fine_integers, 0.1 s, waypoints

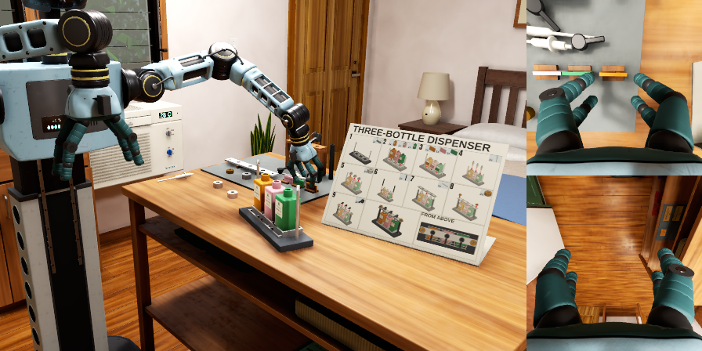R 555 -126 308, 0 0 -100, 0 100 0, 112, tips 19 -66 131, 19 66 131, -19 66 131, -19 -66 131. L 345 654 58, 0 30 -95, 100 0 0, 51, tips 19 33 131, 19 -34 131, -19 -33 131, -19 33 131. Base. Camera 1345 -464 548, -70 65 -31, 68 74 1
55546,-12557,30781,-23,-31414,17,11170,1857,-6585,13116,1857,6570,13121,-1857,6570,13121,-1857,-6570,13121,34454,65437,5806,-20601,-20563,-3179,5114,1860,3330,13112,1857,-3404,13142,-1857,-3321,13123,-1857,3349,13116,0,0,0

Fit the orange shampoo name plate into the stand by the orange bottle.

55512,-12611,30826,-24,-31423,5,11170,1857,-6583,13117,1857,6567,13123,-1857,6567,13123,-1857,-6567,13123,34519,65554,4422,-20548,-20591,-3145,4141,1859,2736,12964,1857,-2446,12944,-1857,-2383,12933,-1857,2409,12926,2,2,-1
